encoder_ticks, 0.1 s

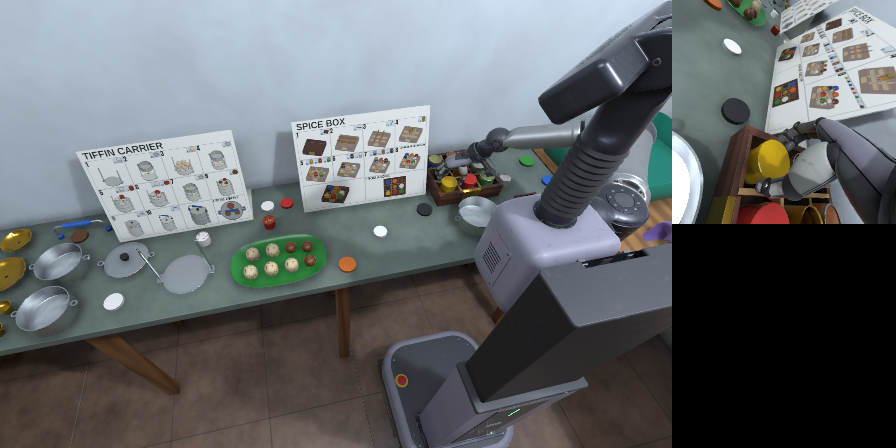R joints 96 51 61 103 -80 -30 -17, 492 -83 76, 0 0 -100, 50 87 0, 50, tips 12 8 105, 21 71 106, 5 70 105, -8 36 47. Torso joints 754. Base. Camera -266 435 916, 61 -11 -78, -20 -98 -2
3138,2632,2746,3219,1134,1712,1853,50,12,8,105,21,71,106,5,70,105,-8,36,47,754,0,0,2048

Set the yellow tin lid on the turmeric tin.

3141,2642,2765,3231,1118,1691,1868,40,12,16,105,20,67,106,5,66,105,-8,34,54,756,0,0,2048
